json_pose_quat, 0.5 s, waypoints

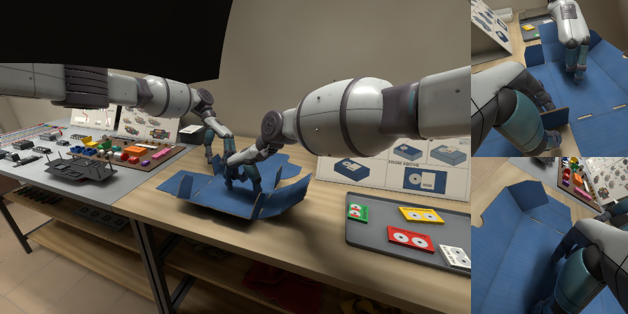R 666 -30 872, 0 0 -100, 23 97 0, 54, tips 21 7 154, 20 109 155, 8 54 91. L 782 121 899, -40 0 -91, 1 100 -1, 33, tips 21 -31 153, 30 -85 155, 6 -85 155. Base. Camera 116 -264 1279, 82 38 -43, 40 -92 -4
{"right": {"position": [0.666, -0.030, 0.872], "rotation": [0.002, 0.115, 0.993, 0.001], "gripper": 0.054, "thumb": [0.021, 0.007, 0.154], "index": [0.020, 0.109, 0.155], "middle": [0.008, 0.054, 0.091]}, "left": {"position": [0.782, 0.121, 0.899], "rotation": [0.206, -0.005, -0.978, 0.002], "gripper": 0.033, "thumb": [0.021, -0.031, 0.153], "index": [0.030, -0.085, 0.155], "middle": [0.006, -0.085, 0.155]}, "base": [0.000, 0.000, 0.000]}

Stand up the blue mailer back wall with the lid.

{"right": {"position": [0.663, -0.032, 0.856], "rotation": [-0.001, 0.112, 0.994, 0.005], "gripper": 0.057, "thumb": [0.022, 0.005, 0.154], "index": [0.021, 0.111, 0.155], "middle": [0.008, 0.054, 0.090]}, "left": {"position": [0.789, 0.117, 0.890], "rotation": [0.205, -0.013, -0.979, 0.002], "gripper": 0.025, "thumb": [0.022, -0.036, 0.153], "index": [0.030, -0.080, 0.155], "middle": [0.006, -0.083, 0.154]}}
